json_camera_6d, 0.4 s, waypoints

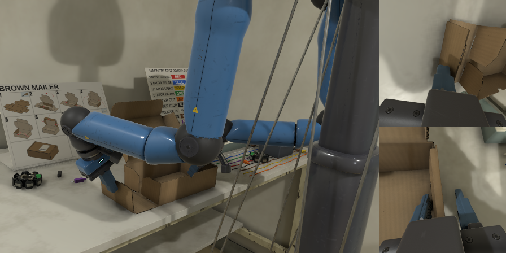R 25 152 1249, -34 63 70, 67 -36 65, 44. L -216 166 978, 25 79 55, 65 -56 51, 0. Base. Camera 467, 9 -97 -23
{"right": {"position": [0.025, 0.152, 1.249], "rotation": [-0.660, -0.691, 0.296, 0.670, -0.362, 0.648], "gripper": 0.044}, "left": {"position": [-0.216, 0.166, 0.978], "rotation": [-0.715, -0.233, 0.659, 0.653, -0.561, 0.509], "gripper": 0.000}, "base": [0.000, 0.000, 0.000]}

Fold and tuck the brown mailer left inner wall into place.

{"right": {"position": [0.026, 0.162, 1.255], "rotation": [-0.642, -0.711, 0.288, 0.685, -0.363, 0.632], "gripper": 0.044}, "left": {"position": [-0.216, 0.200, 0.992], "rotation": [-0.716, -0.232, 0.659, 0.650, -0.565, 0.507], "gripper": 0.000}, "base": [0.000, 0.000, 0.000]}
